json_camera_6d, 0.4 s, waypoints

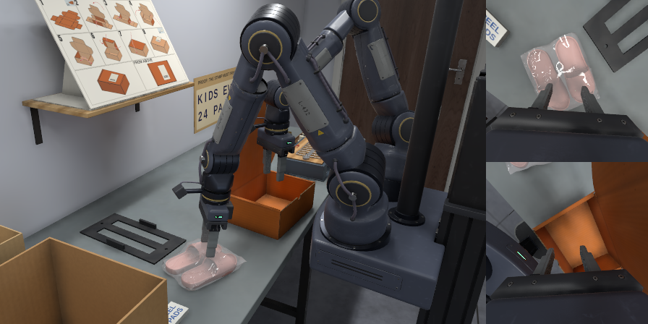R 86 31 1161, -3 93 37, -55 -32 77, 50. L -85 201 1004, -16 93 33, -26 -36 89, 56. Base. Camera 613, 3 -93 -37
{"right": {"position": [0.086, 0.031, 1.161], "rotation": [-0.832, 0.180, -0.524, -0.553, -0.324, 0.767], "gripper": 0.050}, "left": {"position": [-0.085, 0.201, 1.004], "rotation": [-0.952, -0.052, -0.302, -0.264, -0.363, 0.893], "gripper": 0.056}, "base": [0.000, 0.000, 0.000]}

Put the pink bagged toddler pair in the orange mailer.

{"right": {"position": [0.046, 0.055, 1.109], "rotation": [-0.802, 0.192, -0.565, -0.596, -0.315, 0.739], "gripper": 0.050}, "left": {"position": [-0.103, 0.186, 0.979], "rotation": [-0.911, 0.036, -0.412, -0.397, -0.352, 0.848], "gripper": 0.050}, "base": [0.000, 0.000, 0.000]}
